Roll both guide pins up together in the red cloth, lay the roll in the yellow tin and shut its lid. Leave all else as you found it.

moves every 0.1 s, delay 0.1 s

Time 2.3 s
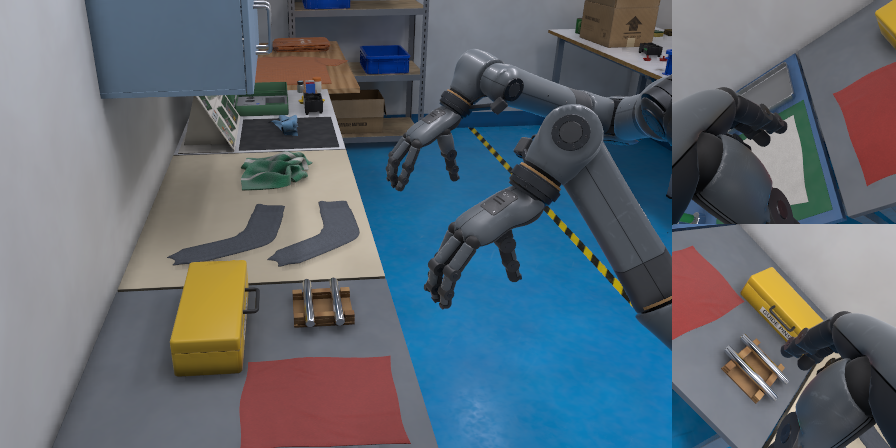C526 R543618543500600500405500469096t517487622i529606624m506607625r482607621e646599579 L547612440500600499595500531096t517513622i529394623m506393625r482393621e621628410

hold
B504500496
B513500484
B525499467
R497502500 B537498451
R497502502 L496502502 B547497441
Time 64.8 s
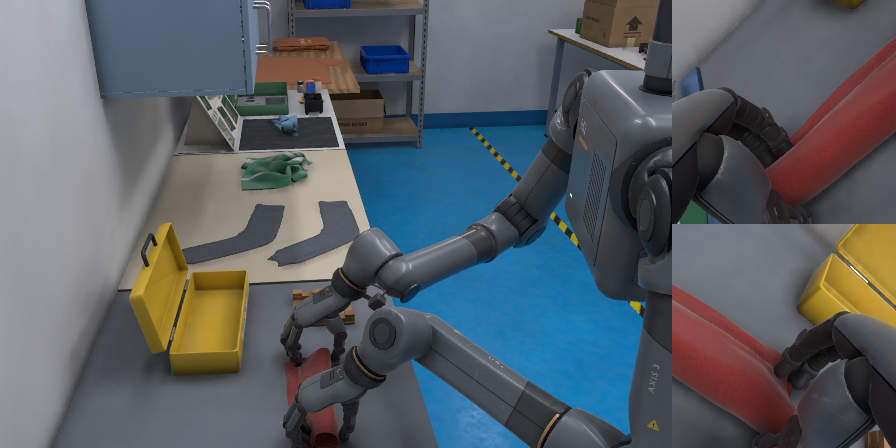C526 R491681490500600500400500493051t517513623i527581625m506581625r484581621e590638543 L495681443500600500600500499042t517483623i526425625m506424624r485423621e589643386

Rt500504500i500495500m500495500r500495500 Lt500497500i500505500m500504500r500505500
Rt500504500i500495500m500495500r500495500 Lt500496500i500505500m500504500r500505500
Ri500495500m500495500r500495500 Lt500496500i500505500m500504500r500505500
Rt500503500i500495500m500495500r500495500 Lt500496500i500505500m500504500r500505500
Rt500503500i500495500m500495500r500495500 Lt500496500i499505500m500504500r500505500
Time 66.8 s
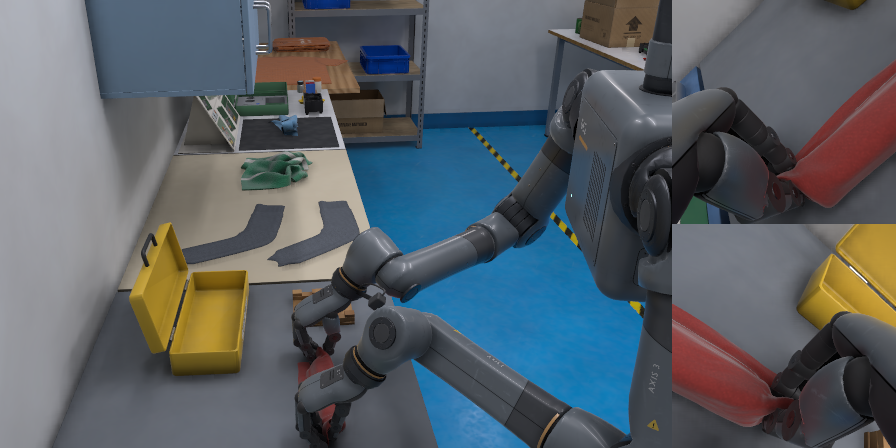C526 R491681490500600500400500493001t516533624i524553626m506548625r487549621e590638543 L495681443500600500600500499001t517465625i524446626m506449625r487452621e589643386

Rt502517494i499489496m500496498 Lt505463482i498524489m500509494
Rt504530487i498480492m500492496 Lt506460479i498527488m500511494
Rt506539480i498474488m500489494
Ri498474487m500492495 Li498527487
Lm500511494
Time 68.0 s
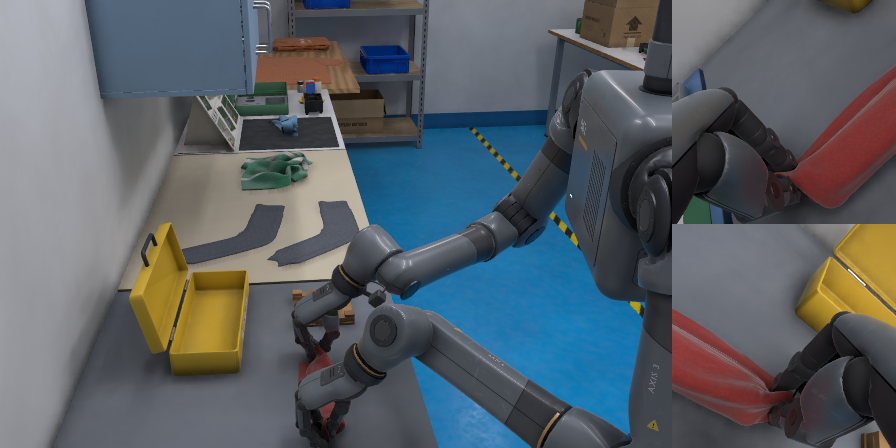C526 R491679490500600500400500492000t515539623i524553626m506544623r487548621e590638543 L495680443499600500600501500000t516462624i524447626m506450625r487452621e589643386

R497477500500496502500 L496476500
R497476499500496502500 L496476500500499502500
R498480499500497501500e494494506 L497481500
R499486500e495495506 L499487500
R500493501500499501500 L500492500
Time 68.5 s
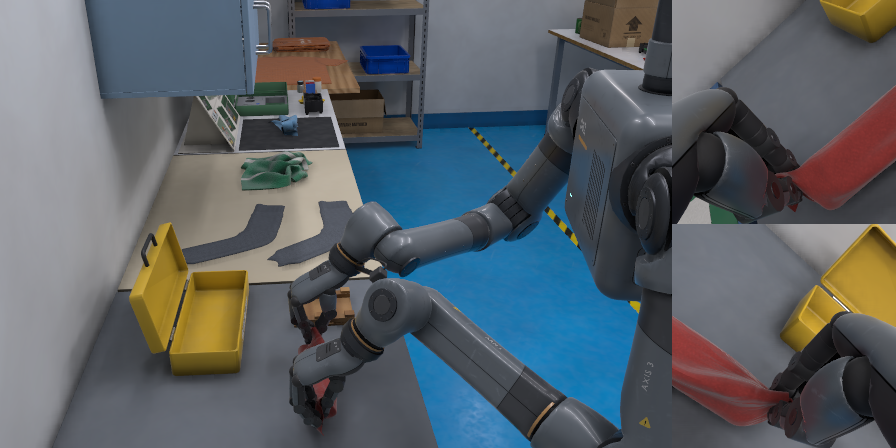C526 R489669489498600500401498486000t515540623i524553626m506545623r487548621e587636546 L493669443496600500600504501000t516462624i524447626m506450625r487452621e587643387

R500497500
hold
hold
hold
hold
R499498505 L499498504
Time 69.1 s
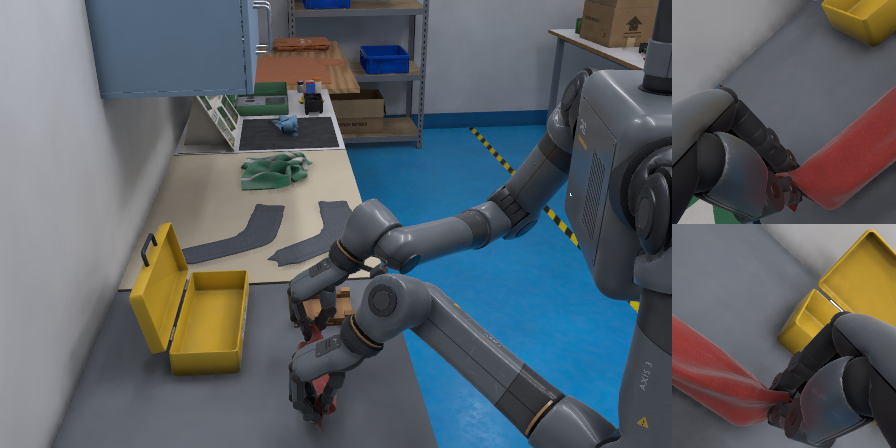C526 R489667490497600500401497485000t515540623i524553626m506545623r487548621e587636546 L493667443496600500600504501000t516462624i524447626m506450625r487452621e586643387

R497497511 L497497510500500501500
R495495519499500501500 L495496518500500502500
R493494526499499502500 L493495526499500502500
R491494533499499503500 L491494533500500502500e480500519
R489493537499500503500 L489493537500501503500e477498520
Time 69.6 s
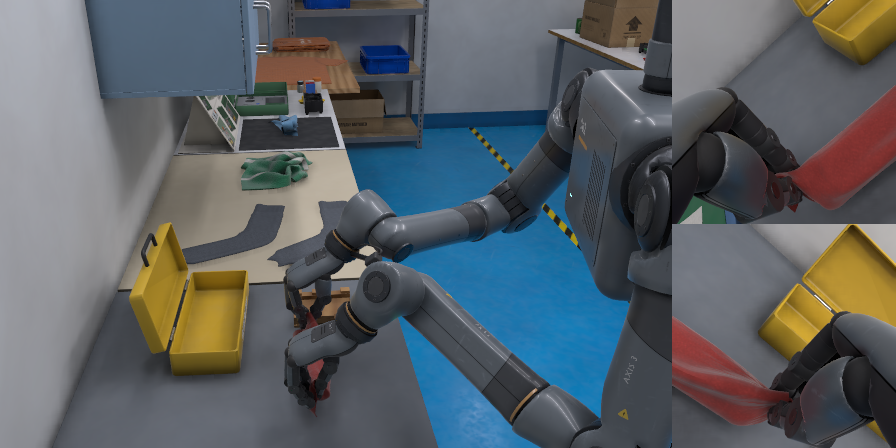C526 R486666498495600499401495485000t515540623i524553626m506544623r487548621e588634550 L490666452494600500600506501000t516462624i524447626m506450625r487452621e582644392

R489493539500500503500 L489493539500501503500e471495516
R489492539500499503500 L489493539500500503500e469492515
R489492539499499503500 L489493539500500503500e467489514
R489492539499499503500 L489492539500500503500e464486512
R489493539499500503500 L489493539501501503500e462483512
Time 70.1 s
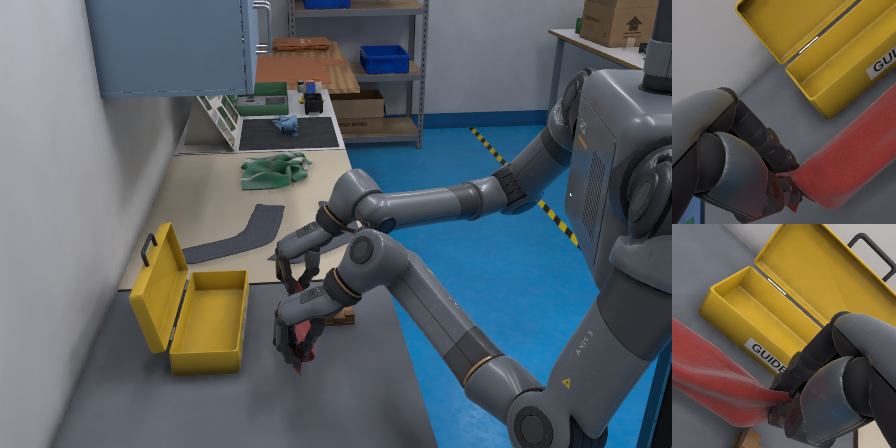C526 R480663517490599498402490484000t515540623i524553626m506545623r487548621e591629559 L484663471489599499599511501000t516462624i524447626m506450625r487452621e566641402

R488492538499500503500 L489493538501501503500e464481514
R487492536500499504500 L488493536500500503500e465478516
R486492533500499504500 L486493533500500503500e467476516
R482493526499499504500 L481494525501501504500e472478513
R477494518499499505500 L476495517501501505500e481483511
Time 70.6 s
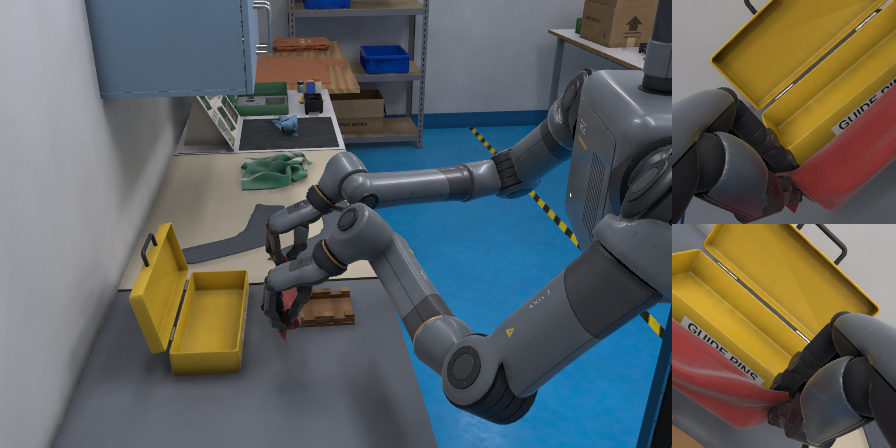C526 R472660539483599497403483483000t515540623i524553626m506544623r487548621e591623566 L476660493483598499598517500000t516462624i524447626m506450625r487452621e547630410

R471495508499499505500 L471495507501502505500e487487508
R468495501499499505500 L468495500501502505500e490489504
R470495498499498506500 L469496496501501505500e491491501
R475497497499498505500 L473497496501501505500e493492501
R482497498500499504500 L481497497501501504500
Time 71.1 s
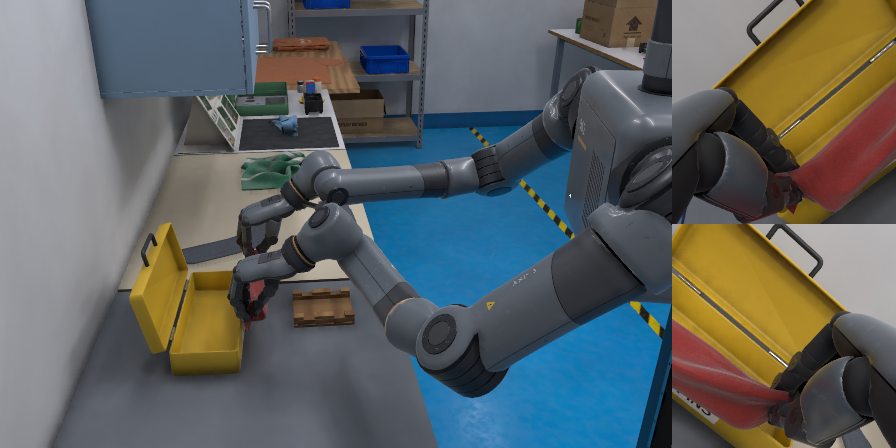C526 R457658541475597494405475481000t515540623i524554626m506545623r487548621e581621564 L461658496475597500597525498000t516462624i524447626m506450625r487452621e540622415

R489497499 L488497497500501503500
R496498499500500501500 L494498498
hold
L501499499
R501498500
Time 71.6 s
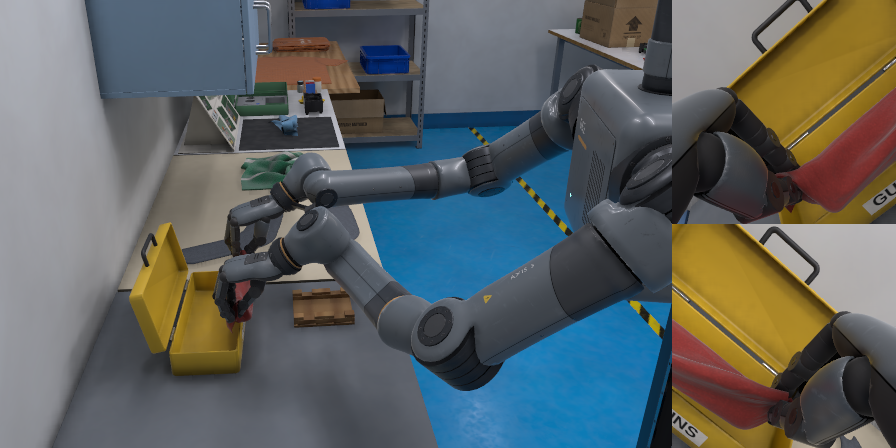C526 R451658541472596494406471480000t515540623i524553626m506545623r487548621e576620561 L454658495471596500596529497000t516462624i524447626m506450625r487452621e538620415

hold
hold
R501497500 L501498498
hold
hold
hold
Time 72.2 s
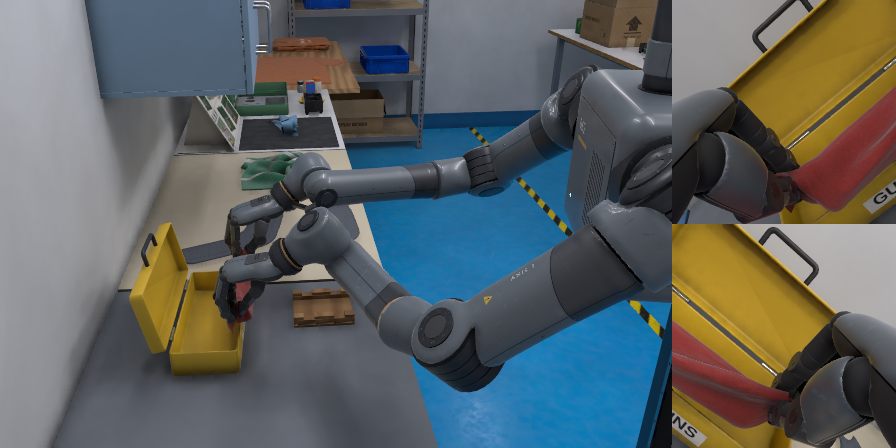C526 R451657541472596494406471480000t516540623i524554626m506545623r487548621e576620562 L455658495471596500596529497000t516462624i524447626m506450625r487452621e538621415

R496499500500500501500 L497499500
R491502501 L491501500501500501500
R485507501499500501500 L485506501
R482513501499500502500 L482513501501500501500
R484518500 L484519501
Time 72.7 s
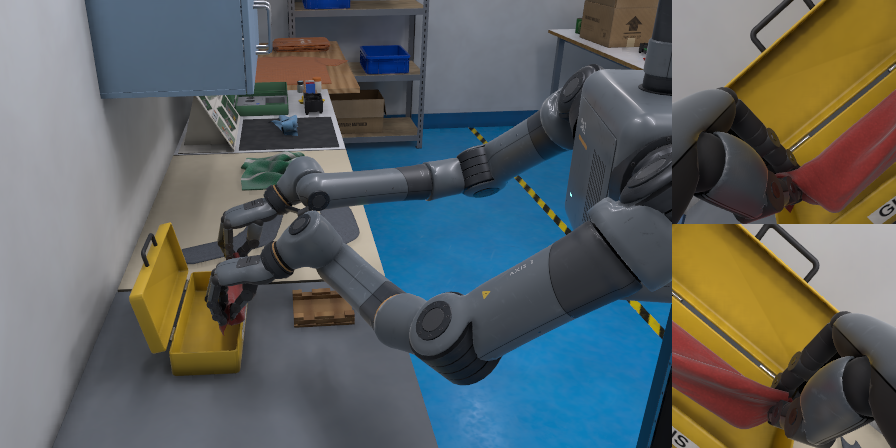C526 R446660541471595493407470480000t516540623i524554626m506545623r487548621e573619560 L450660495470595501595530497000t516462624i524447626m506450625r487452621e537620417

R488523500 L487523500
R490523499 L489523499
R489521499 L490521499
R489518498 L490518499
R491514499 L491515498
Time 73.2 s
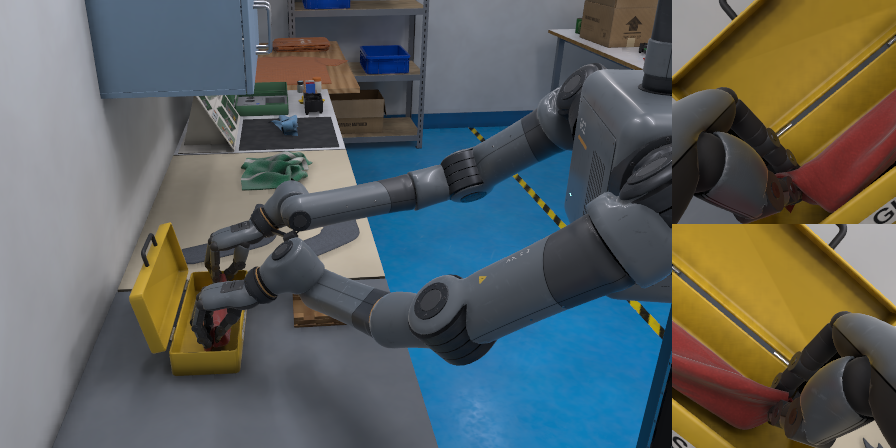C526 R439672541470595493407469480000t515540623i524553626m506545623r487548621e565619552 L442672495469595501595531497000t516462624i524447626m506450625r487452621e538618424

R494509499 L494510499
R497506499t506534482m500492495 L497506500
Rt505524489i499482492m500499498r500504500 Lt504472487i499517492m500505496r500496500
Rt502504498i500499498m500507500r499511500 Lt502493496i500501498m500493499r499489500
Rt501489501i501512500m500519502r499516501 L500501500t501509500i501488500m500485500r499485501
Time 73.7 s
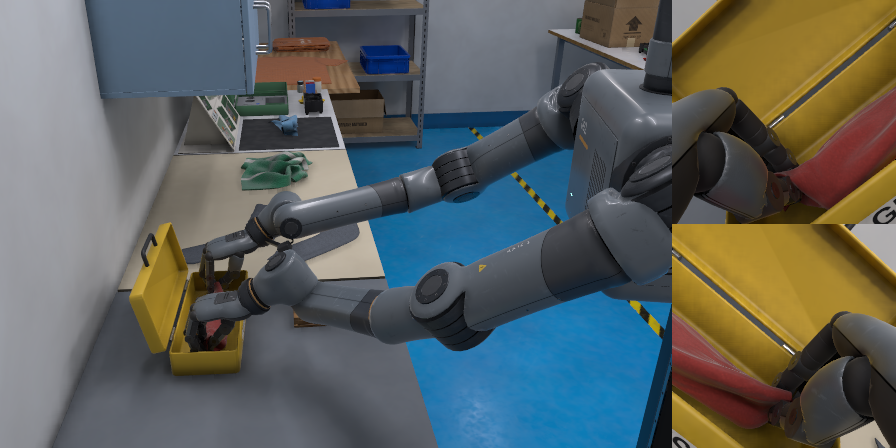C526 R436676541469595493407468480000t515540622i524554626m506546623r487550621e560617548 L440676495469595501595531497000t516461623i524446626m506449624r487450621e538616429

Rt501486501i501512499m500515502r499510500 Lt501513500i501488498m500486500r499490500
Rt501485501i501512498m500514501r499509500 Lt501515501i501488498m500490500r499491500
Rt500493500i500505499 Lt500507500i500495499m500497500
R500500500t500499500i500501500 Lt500501500i500499500
hold
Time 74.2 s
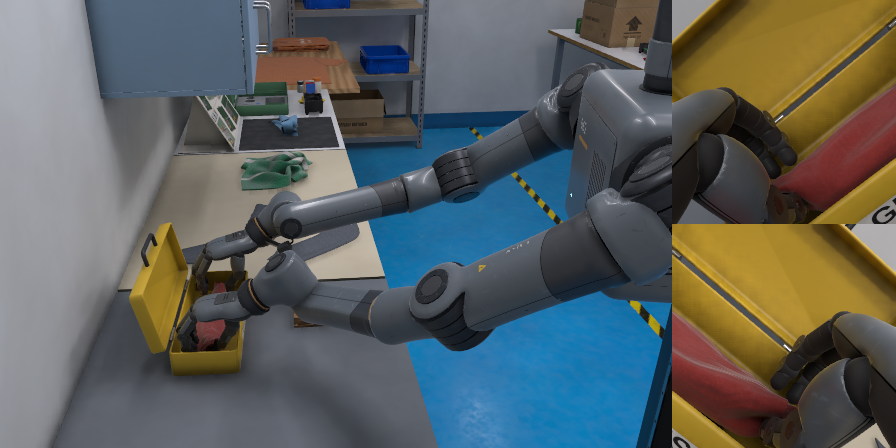C526 R436676541469595493407469480024t517526623i525567624m506565624r486565621e560617548 L440677495469595501595531497025t517474623i525432624m506433624r486435621e538616429

Li500501501
Ri500499500
hold
Li500501500
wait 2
R500500500
L500500501
hold
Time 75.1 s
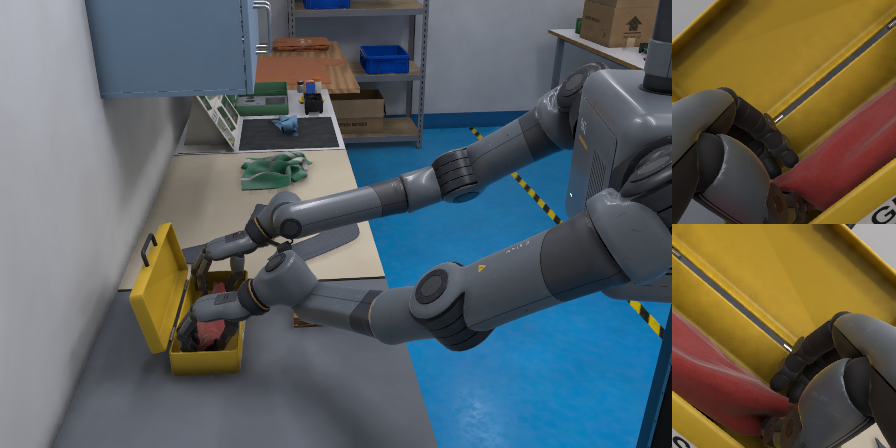C526 R436676541469595493407469480023t517527623i525566625m506566624r486567621e560617548 L440677495469595501595531497022t517473623i525434625m506434624r486434621e538616429

hold
R500500500
hold
R500496500 L500497500
R501490500 L501491500
R503480500 L503482499
R504468498 L505473499e493501480
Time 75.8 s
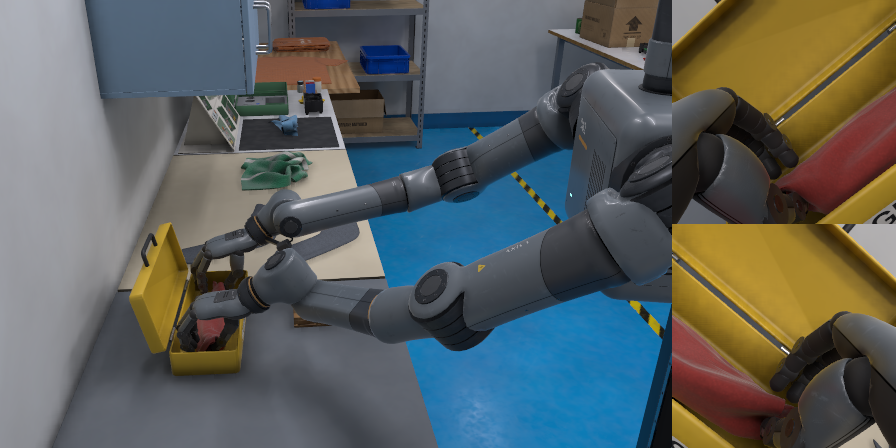C526 R436675541470595493407469480023t517527623i525566625m506566624r486567621e560617549 L440675495469595501595531497022t517473623i525434625m506434624r486434621e538616429

R503459495500501501500 L510467497t500506501i501494500m500494501r499494500e493502476
R500452490500502501500 L517465495t500512501i501488500m500488501r499489500e497505473
R496450483500503502500 L525468490t500513500i501487500m500487500r499489500e502509470
R492450477500504503500 L532475485r499492500e506512467
R490452473500504503500 L538480481
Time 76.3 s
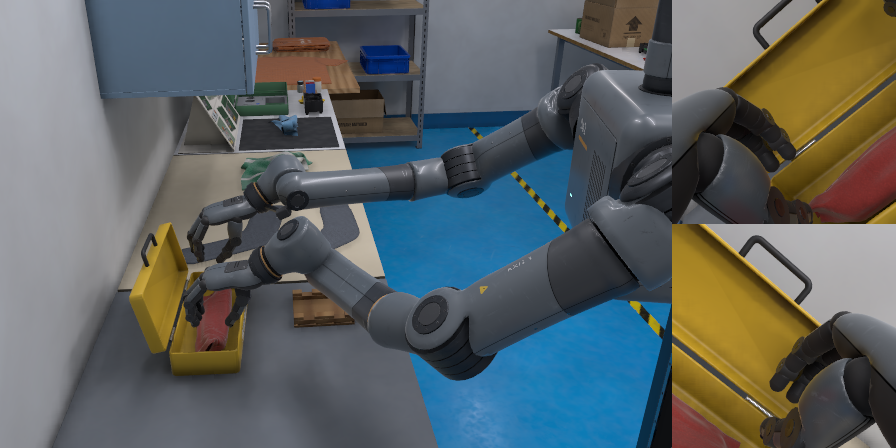C526 R437655538468595494407467482023t517527623i525566625m506566624r486567621e564617553 L446660493469595502595531497038t517480624i526426625m506426625r485426621e536619415

R488453472499504503500 L541483480
R485458471499504502500t500501500i500499500r500499499 L543484480
R481467471500503502500t501506499i500497499m500499500 L543485480499499500500
R477479472500502502500t500502500i500499500m500499500r500499500 L540486481e514509476
R474490475t500506498i500497499m500498499 L535488483e512506479
